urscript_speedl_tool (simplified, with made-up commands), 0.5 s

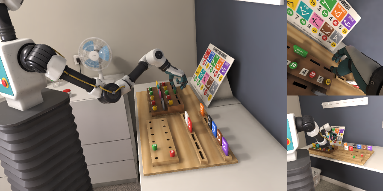R 126 532 1300, 2 100 1, 100 -2 6, 20, tips 15 29 124, 23 64 126, 7 65 125, -10 41 64, -21 40 58. Base. Camera 1574, -5 39 92, 99 12 0

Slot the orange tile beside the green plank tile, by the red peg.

speedl(in_tool([-0.193, 0.140, 0.012, 0.03, 0.00, 0.00]), a=5)
rq_move(201)
set_thumb([0.000, 0.000, 0.000])
set_index([0.000, 0.000, 0.000])
set_middle([0.000, 0.000, 0.000])
set_ring([0.000, -0.002, 0.002])
set_little([-0.001, -0.002, 0.002])
set_base([0.000, 0.000, 0.000])
